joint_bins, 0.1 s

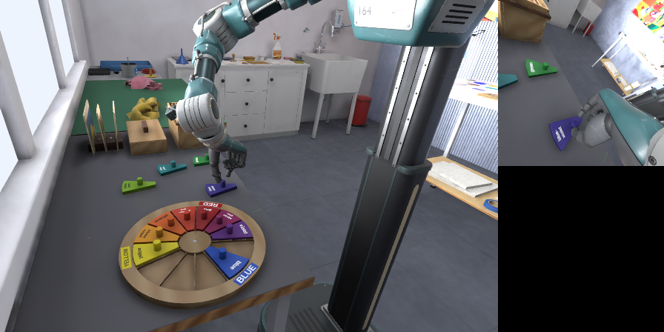R joints 54 40 -96 98 77 -97 -146, 328 -178 46, 0 0 -100, -87 -50 0, 12, tips 15 28 124, 15 66 125, 6 44 74, -10 40 66, -21 39 60. Torso joints 842. Base. Camera 573 451 425, -40 -79 -46, -90 42 6

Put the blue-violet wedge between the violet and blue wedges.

126 126 127 124 127 130 127 24 128 131 128 128 126 128 128 128 128 128 128 128 128 128 128 128 128 128 128
